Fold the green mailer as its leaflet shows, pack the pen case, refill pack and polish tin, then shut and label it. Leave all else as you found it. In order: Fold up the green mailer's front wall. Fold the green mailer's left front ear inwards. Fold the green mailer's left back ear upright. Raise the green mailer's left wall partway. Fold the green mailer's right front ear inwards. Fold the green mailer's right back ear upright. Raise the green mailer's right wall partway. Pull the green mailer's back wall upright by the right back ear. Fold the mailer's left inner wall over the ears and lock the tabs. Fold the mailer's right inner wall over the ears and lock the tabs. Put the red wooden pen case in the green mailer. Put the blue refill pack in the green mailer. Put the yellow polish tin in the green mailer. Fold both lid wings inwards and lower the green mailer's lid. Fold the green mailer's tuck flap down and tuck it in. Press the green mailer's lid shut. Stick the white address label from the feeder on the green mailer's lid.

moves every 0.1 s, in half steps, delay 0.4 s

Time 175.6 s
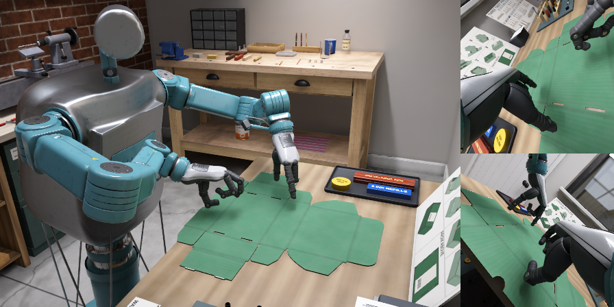C524 R491629477543590495589456489027t516518606i516576608m506544574e442582410 L528626493500600500468500595062t515506624i515401625m506457574e508603582

B490500499
B476499498
B465498497
B464498497
B475499498
hold
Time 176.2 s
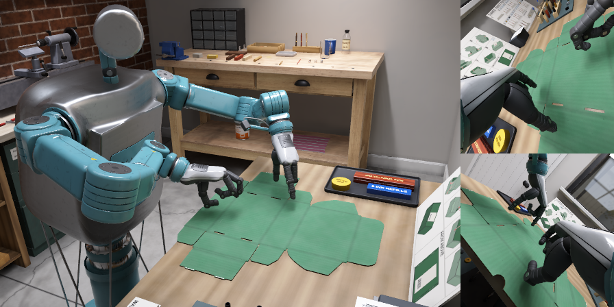C524 R490629477543590495590457490027t516518606i516576608m506544574e440582411 L527627493500600500468500595062t515506624i515401625m506457574e506603583

hold
hold
hold
R499498502
L500500500
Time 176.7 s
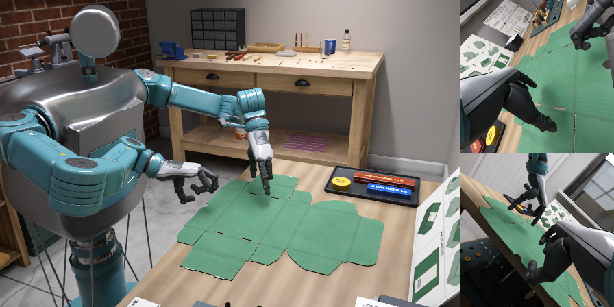C524 R475629482543590495589456489027t516518606i516576608m506544574e426582415 L512626498500600500469500595062t515506624i515401625m506457574e493603587

hold
hold
R496508499 L498518499
R494518498 L496536500
R496522499500498500500 L496538500
